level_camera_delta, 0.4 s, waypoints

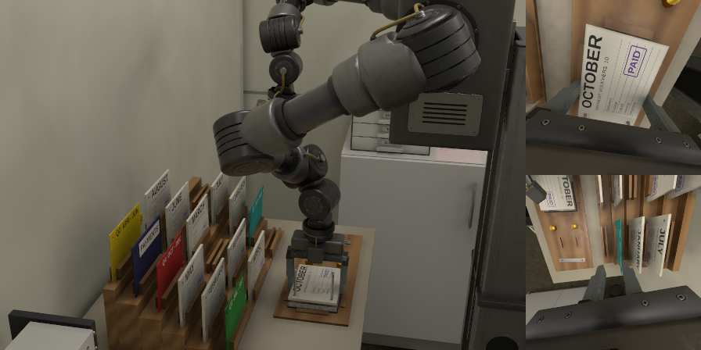R 24 571 1525, -14 99 -5, -99 -14 4, 28. L 119 795 1289, 0 100 0, 98 0 -21, 104. Base. Camera 830, 0 38 92, 100 0 0

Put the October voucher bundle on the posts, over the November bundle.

R500500500 L500501501500500500506 B500500500
